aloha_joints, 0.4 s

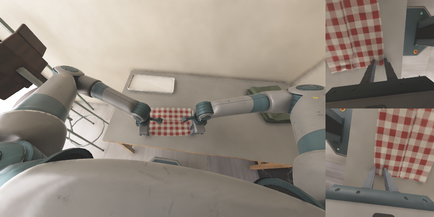R joints 73 35 -113 127 58 -74 1, 398 -144 14, 0 0 -100, 99 14 0, 28. L joints 70 35 -114 133 54 -78 23, 352 142 14, 0 1 -100, -99 -14 0, 30. Torso joints 697. Base. Head 8 58. Camera 122 10 697, 52 7 -85, 14 -99 0
[1.226, 0.608, -1.983, 2.320, 0.938, -1.360, 0.409, 0.24, 1.274, 0.617, -1.964, 2.213, 1.017, -1.293, 0.018, 0.22, 0.697, 0.000, 0.000, 0.000, 0.140, 1.012]

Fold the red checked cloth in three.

[1.230, 0.613, -1.981, 2.305, 0.947, -1.349, 0.391, 0.17, 1.276, 0.614, -1.962, 2.194, 1.028, -1.286, 0.003, 0.17, 0.696, 0.000, 0.000, 0.000, 0.140, 1.012]
